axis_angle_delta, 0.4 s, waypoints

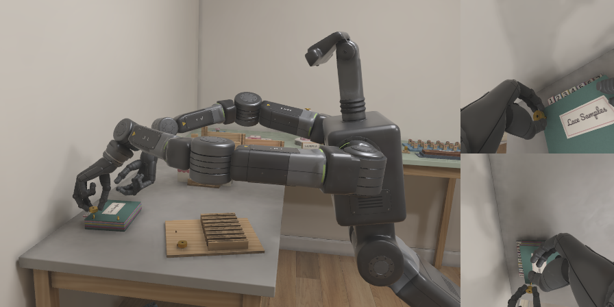R 723 21 82, 55 78 -30, -18 -25 -95, 13, tips 15 33 124, 23 61 125, 6 61 125, -10 40 66, -21 39 60. L 741 152 62, -4 13 -99, -97 -22 1, 15, tips 15 -30 125, 23 -58 125, 6 -63 126, -10 -42 60, -22 -40 54. Base. Camera 212 1142 477, 15 -96 -23, -99 -17 4

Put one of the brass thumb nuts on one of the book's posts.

right position: 0.0 0.0 0.0; gripper: 1.4; thumb: 0.0 0.0 0.0; index: 0.0 0.0 0.0; middle: 0.0 0.0 0.0; ring: 0.0 0.0 0.0; little: 0.0 -0.1 0.0
left position: 0.0 0.1 -0.4; gripper: 0.0; thumb: 0.0 -0.4 -0.1; index: 0.0 0.0 0.0; middle: 0.0 0.5 -0.2; ring: 0.0 0.0 -0.1; little: 0.1 0.0 -0.1
base: 0.0 0.0 0.0
